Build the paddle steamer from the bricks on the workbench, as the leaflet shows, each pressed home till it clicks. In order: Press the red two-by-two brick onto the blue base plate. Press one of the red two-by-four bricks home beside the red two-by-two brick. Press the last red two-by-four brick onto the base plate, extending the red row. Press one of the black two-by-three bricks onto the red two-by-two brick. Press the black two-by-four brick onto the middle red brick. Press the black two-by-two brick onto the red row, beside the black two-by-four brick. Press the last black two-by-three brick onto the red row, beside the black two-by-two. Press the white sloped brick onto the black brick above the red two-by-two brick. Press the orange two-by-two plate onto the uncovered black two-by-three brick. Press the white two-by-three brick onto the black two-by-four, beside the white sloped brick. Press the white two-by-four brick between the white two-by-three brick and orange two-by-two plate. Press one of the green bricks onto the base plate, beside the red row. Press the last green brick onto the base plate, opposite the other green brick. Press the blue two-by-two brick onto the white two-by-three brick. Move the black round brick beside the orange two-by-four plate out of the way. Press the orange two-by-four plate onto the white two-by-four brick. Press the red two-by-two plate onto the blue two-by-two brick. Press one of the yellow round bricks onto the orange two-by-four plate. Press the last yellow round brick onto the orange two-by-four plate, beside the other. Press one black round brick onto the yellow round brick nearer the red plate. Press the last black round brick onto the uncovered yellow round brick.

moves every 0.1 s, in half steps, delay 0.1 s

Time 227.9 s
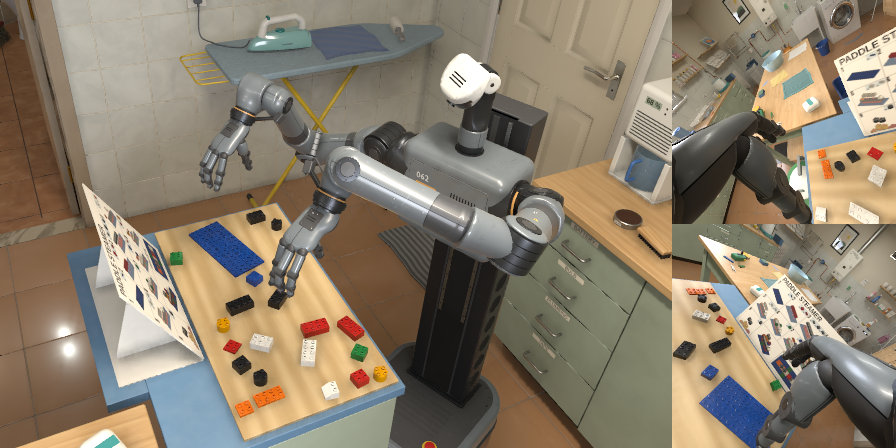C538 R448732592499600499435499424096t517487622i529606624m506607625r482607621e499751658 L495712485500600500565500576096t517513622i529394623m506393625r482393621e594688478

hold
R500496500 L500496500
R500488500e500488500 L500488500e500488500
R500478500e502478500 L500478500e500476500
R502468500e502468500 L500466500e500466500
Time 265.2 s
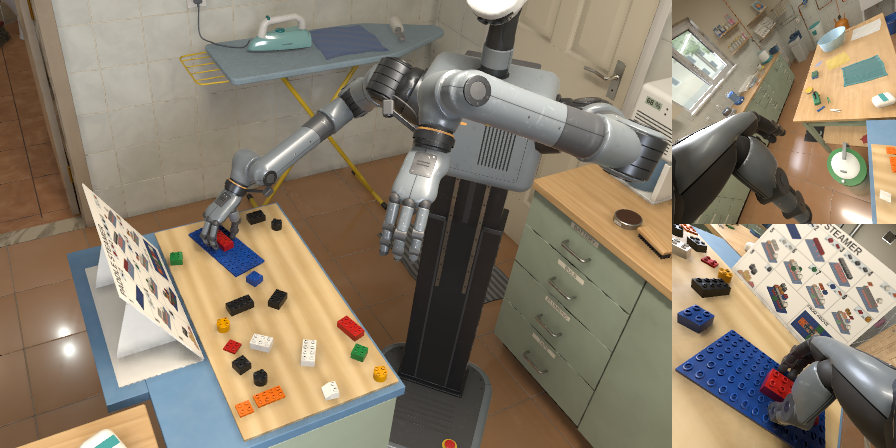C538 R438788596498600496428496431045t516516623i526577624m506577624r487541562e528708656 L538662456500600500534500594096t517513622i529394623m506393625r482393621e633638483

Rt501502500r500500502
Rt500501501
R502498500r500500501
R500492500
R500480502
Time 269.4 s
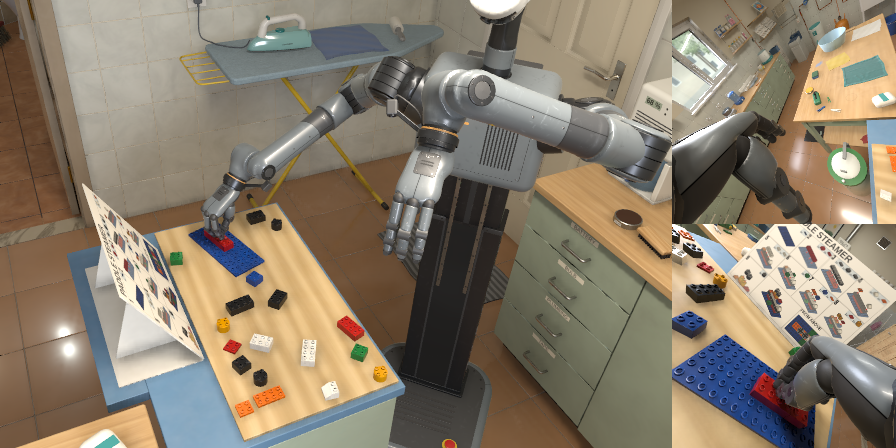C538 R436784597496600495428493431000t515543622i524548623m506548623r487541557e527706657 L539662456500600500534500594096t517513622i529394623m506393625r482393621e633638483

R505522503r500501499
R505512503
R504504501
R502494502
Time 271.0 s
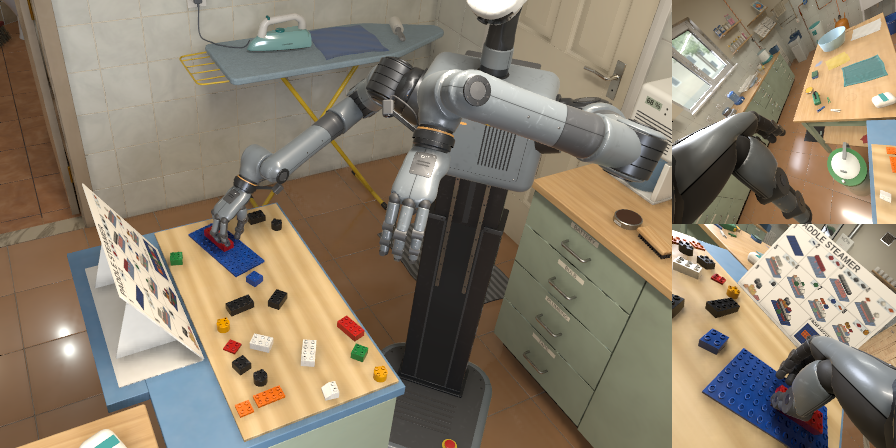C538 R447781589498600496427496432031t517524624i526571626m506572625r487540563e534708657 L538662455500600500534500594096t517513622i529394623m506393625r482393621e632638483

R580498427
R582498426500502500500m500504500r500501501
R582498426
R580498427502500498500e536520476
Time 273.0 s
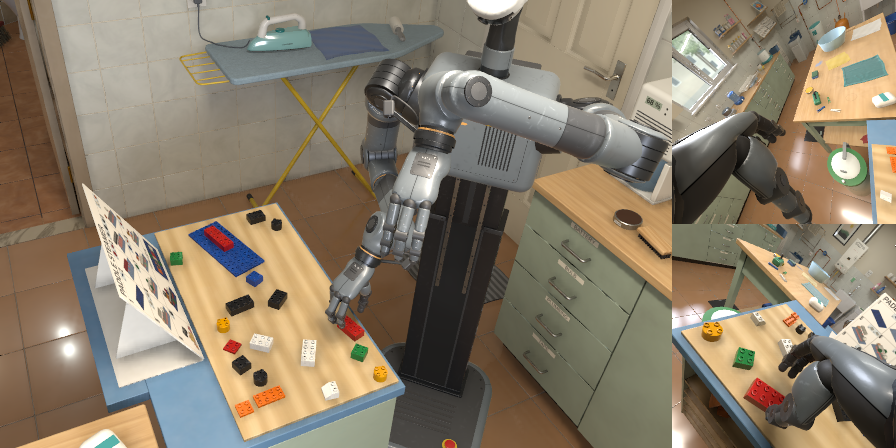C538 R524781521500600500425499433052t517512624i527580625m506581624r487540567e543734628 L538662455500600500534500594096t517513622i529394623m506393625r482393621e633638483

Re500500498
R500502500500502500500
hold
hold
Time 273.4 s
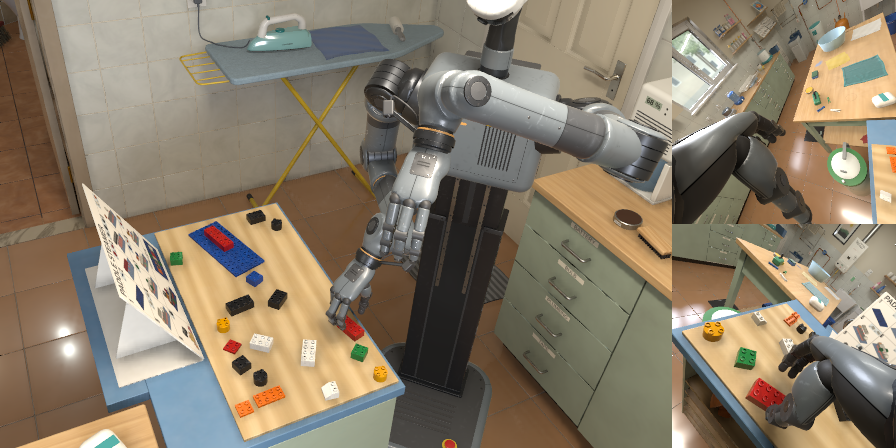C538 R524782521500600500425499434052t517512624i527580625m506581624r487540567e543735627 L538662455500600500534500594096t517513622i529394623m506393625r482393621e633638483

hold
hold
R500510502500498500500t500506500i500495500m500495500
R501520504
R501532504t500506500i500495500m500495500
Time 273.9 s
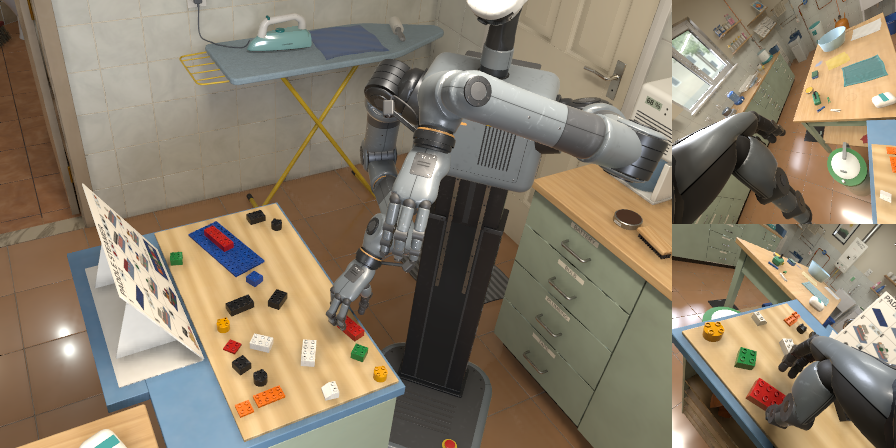C538 R524783521500600500425499434050t517513624i527580625m506580624r487540567e543735627 L538662455500600500534500594096t517513622i529394623m506393625r482393621e633638483

R502536502500498500500t500504500i500495500m500495500
R502530502t500504500i500495500m500495500
R500518500t500504500i500495500m500495500
Rt500504500i500495500m500495500
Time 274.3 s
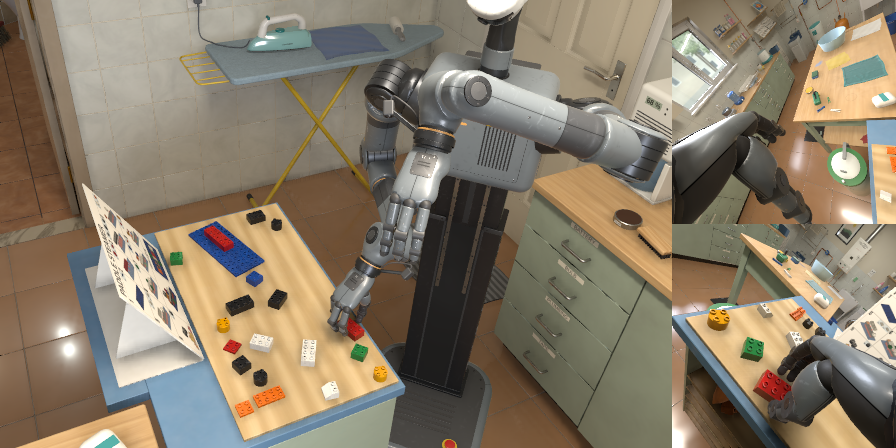C538 R524789521500600500426500433038t517519624i526574625m506574624r487540567e543734628 L538662455500600500534500594096t517513622i529394623m506393625r482393621e633638483

R500502500t500504500i500495500m500495500
Rt500504500i500495500m500495500
Rt500501500i500499500m500499500
Rt501512497i500494498m500495498r500500499
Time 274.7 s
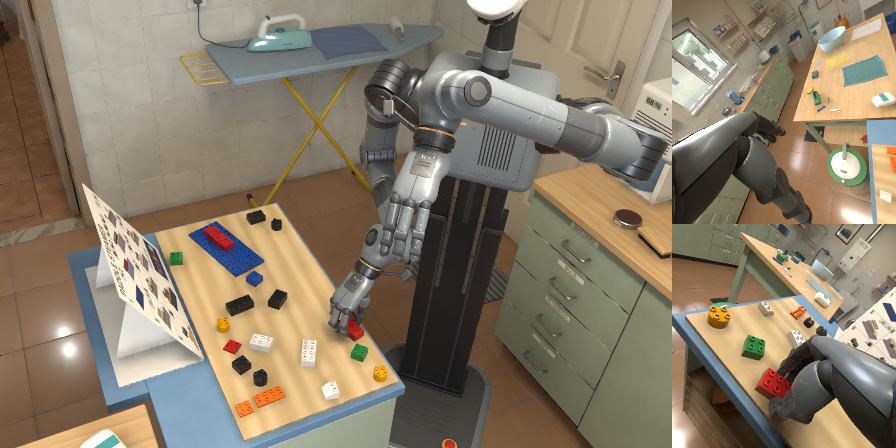C538 R524790521500600500426500433029t517523624i525568625m506568625r487540567e543734628 L538662455500600500534500594096t517513622i529394623m506393625r482393621e633638483

Rt502524493i499489497m500490496r500500497
Rt503532488i499484495m500486494
Rt503531489m500486494r500500497
Rt504531489i499482495m500484494r500500497
Rr500500497
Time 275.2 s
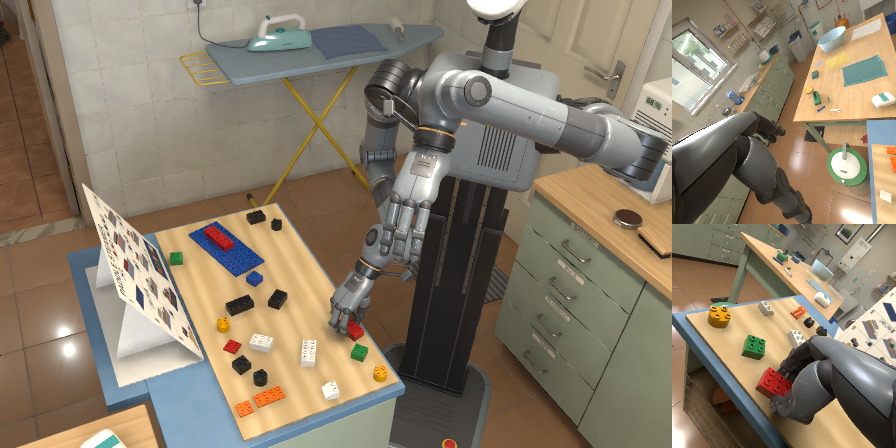C538 R524791521500600500426500433026t516526623i525568625m506568624r487540564e543734628 L538662455500600500534500594096t517513622i529394623m506393625r482393621e633638483

Rr500500497
hold
R500498500r500501497
R500492500
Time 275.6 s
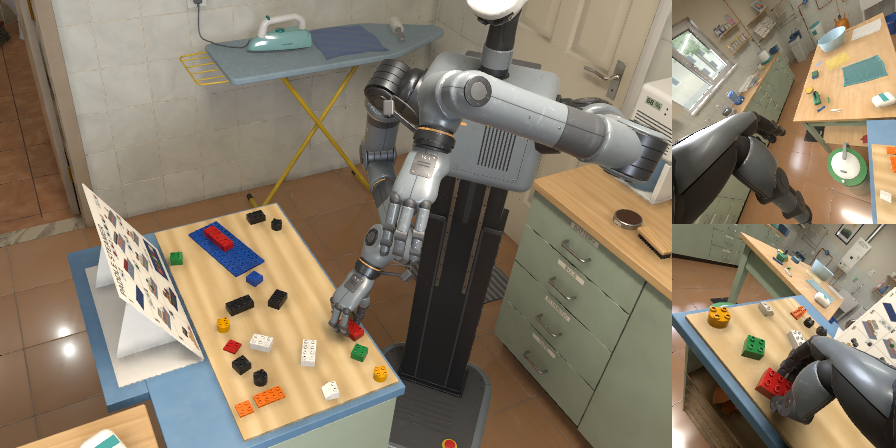C538 R524790521500600500426500433026t516525623i525567625m506567624r487541560e543734628 L538662455500600500534500594096t517513622i529394623m506393625r482393621e633638483

R498482502
R490466508r500501498
R478454519e488488519
R461460535e479480533
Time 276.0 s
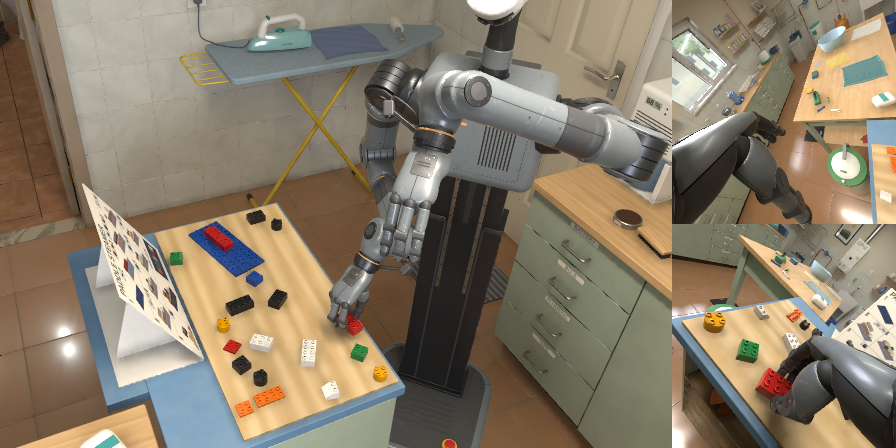C538 R523785522500600500426499433026t516525623i525567625m506567624r487542557e543734629 L538662455500600500534500594096t517513622i529394623m506393625r482393621e633638483

R441474550
R427488559
R420496565
R419500569
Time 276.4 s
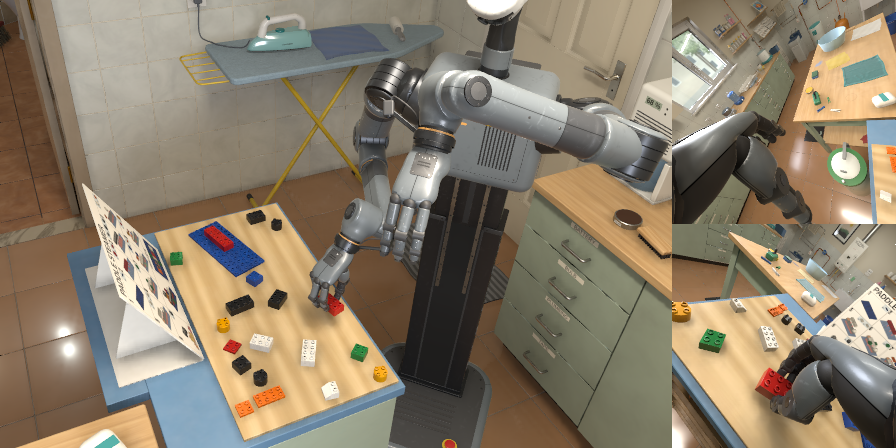C538 R510780533500600500426500432026t516525623i525567625m506567624r486542557e538728638 L538662455500600500534500594096t517513622i529394623m506393625r482393621e633638483

R419502569e473446553
R419502567e472446549
R419500567e477446544
R419500569e478446540
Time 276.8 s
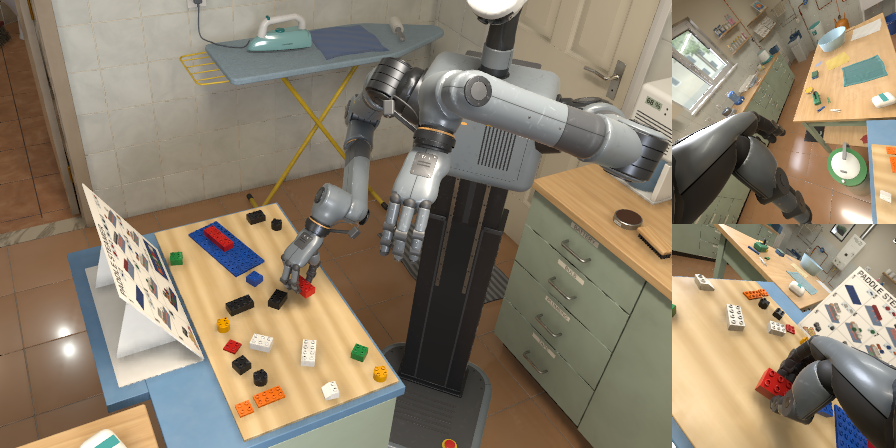C538 R494780546500600499426500432026t516525623i525567625m506567624r486542557e532717650 L538662455500600500534500594096t517513622i529394623m506393625r482393621e633638483

R419502569e477446536
R419502569e476446530
R419500569
R419500569
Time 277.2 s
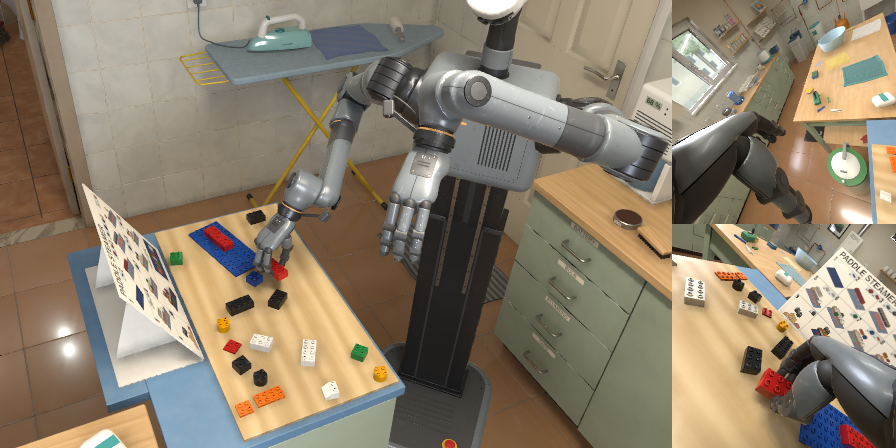C538 R474780563500600499426499432026t516525623i525567625m506567624r486542557e527705657 L538662455500600500534500594096t517513622i529394623m506393625r482393621e633638483

R419502569
R424502564
R431502558
R443500547
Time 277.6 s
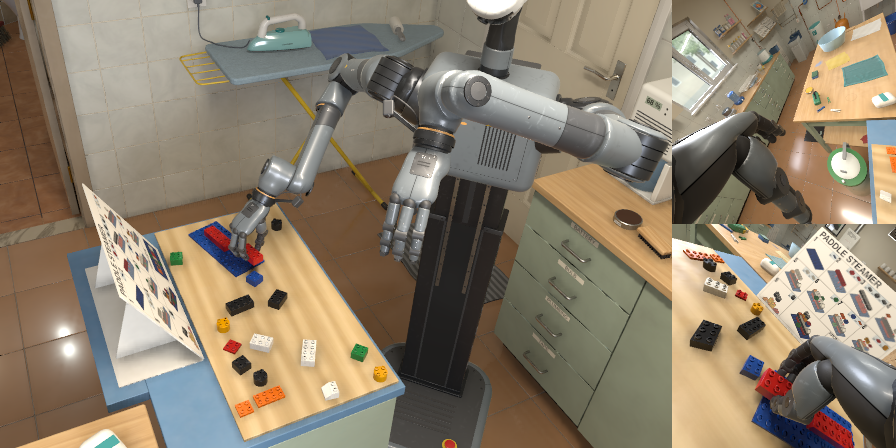C538 R459780575500600499426499432026t516525623i525567625m506567624r486542557e521694661 L538662455500600500534500594096t517513622i529394623m506393625r482393621e633638483

R455502537
R473512525
R487520513
R495520505
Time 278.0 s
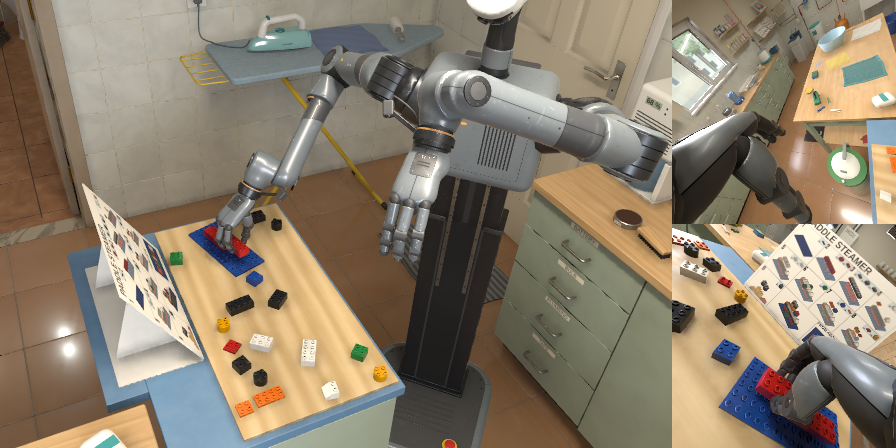C538 R449782584500600499426499432026t516525623i525567625m506567624r486542557e516689661 L538662455500600500534500594096t517513622i529394623m506393625r482393621e633638483

R498516502
R500508500
hold
hold
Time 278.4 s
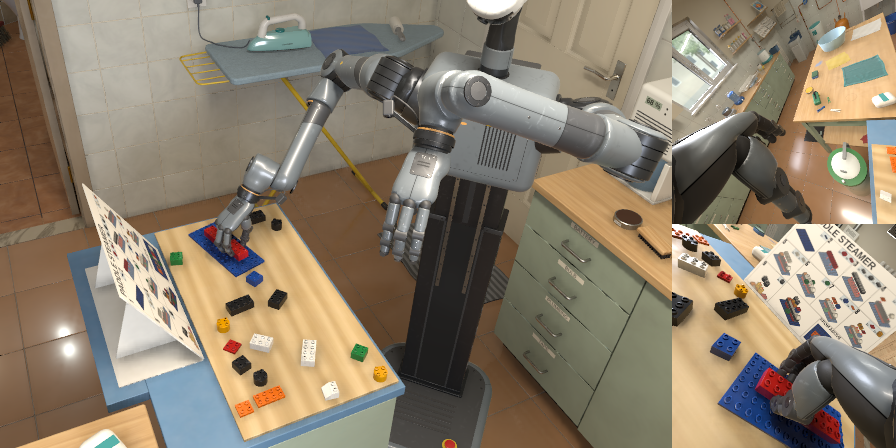C538 R448785584499600499426499432026t516525623i525567625m506567624r486542557e516691660 L538662455500600500534500594096t517513622i529394623m506393625r482393621e633638483

Rt506531489r500501500
hold
hold
hold
R500502502498500498500
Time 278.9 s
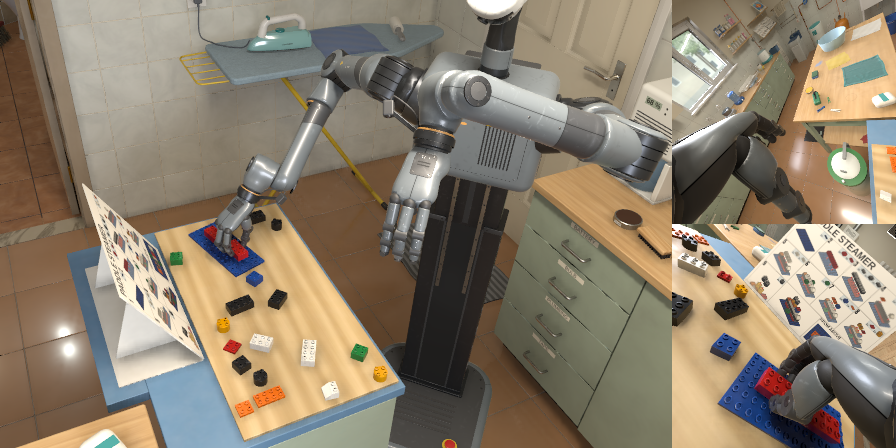C538 R448785584499600499426499433026t518525623i525567625m506566624r486543556e516691660 L538662455500600500534500594096t517513622i529394623m506393625r482393621e633638483

R498506502
R498506502498500500500
R498504500
R500504500t503532489i499483494m500486494
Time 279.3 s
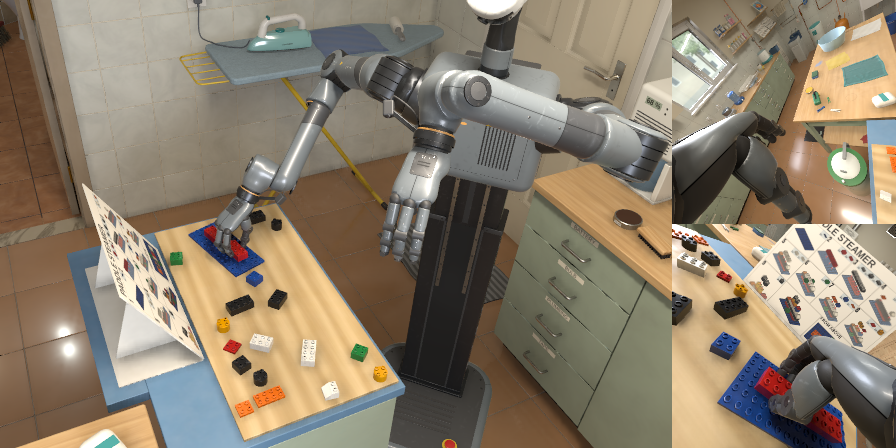C538 R448785585500600498426498433026t518525624i525567625m506566624r486543556e516691660 L538662455500600500534500594096t517513622i529394623m506393625r482393621e633638483

R500504500
R500504500
R500504500
R500506500
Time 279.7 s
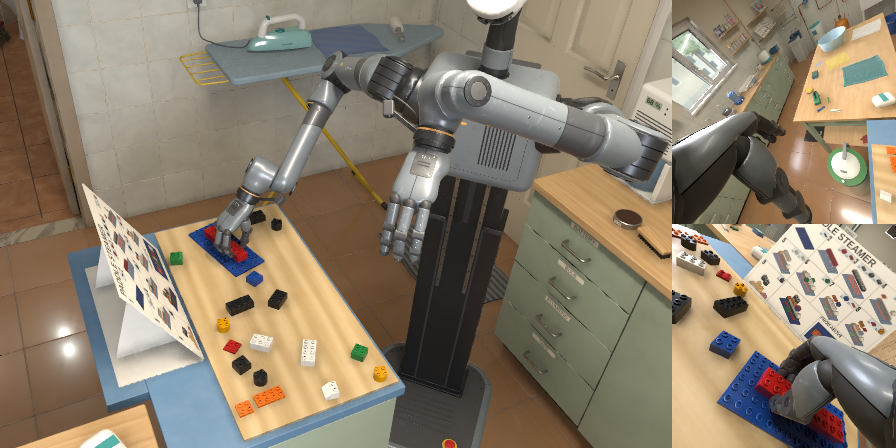C538 R448786585500600498426498433026t518525624i525567625m506566624r486543556e516692660 L538662455500600500534500594096t517513622i529394623m506393625r482393621e633638483

R500508500
R500514500
R500518500
R500522502
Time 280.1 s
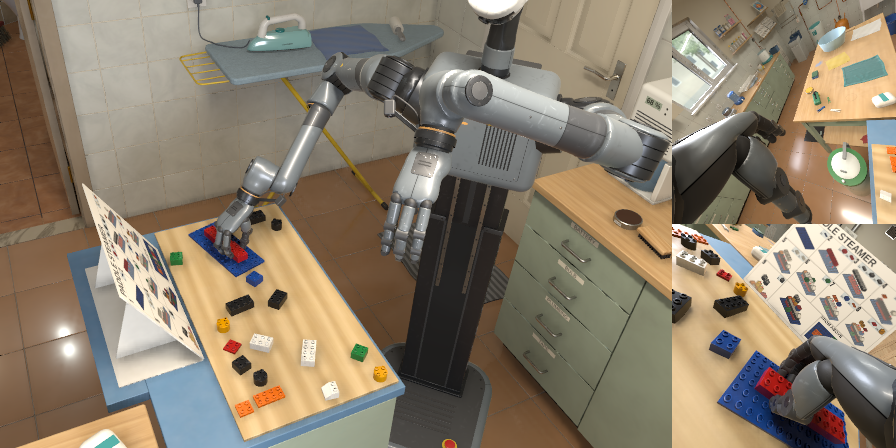C538 R448787585499600498426498433025t517525624i525567624m506566624r486543556e516693660 L538662456500600500534500594096t517513622i529394623m506393625r482393621e633638483

R500528502
R500534502500500498500
R500536502
R500536502
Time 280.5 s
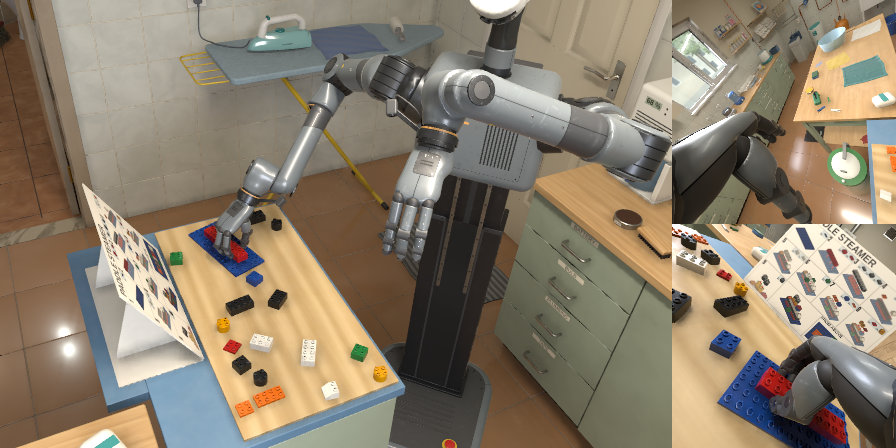C538 R448787585499600497426497432025t517524624i525566624m506566623r486543556e516694659 L539662456500600500535500594096t517513622i529394623m506393625r482393621e633638483

R501536504502500498500
R501534504
hold
R501532504
R501524504
